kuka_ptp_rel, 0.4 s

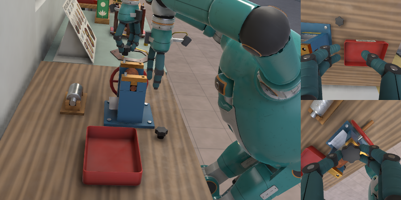R joints 130 50 -66 90 107 -106 -158, 502 -60 232, 0 1 -100, -64 -77 -1, 30, tips 0 -24 145, 12 24 146, -12 23 146. L joints 154 78 -99 115 -58 89 154, 430 185 225, 0 0 -100, 0 100 0, 42, tips 0 30 146, 12 -29 146, -12 -29 146. Torso joints 353. Base. Camera 580 1059 590, -15 -89 -44, -99 10 12

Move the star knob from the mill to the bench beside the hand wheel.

R: PTP_REL {A1 0.42, A2 1.16, A3 0.38, A4 0.54, A5 0.74, A6 -0.65, A7 2.81}
R: GRIP(14.7)
L: PTP_REL {A1 0.01, A2 -1.94, A3 0.43, A4 -1.29, A5 0.44, A6 -0.08, A7 0.67}
L: GRIP(41.9)
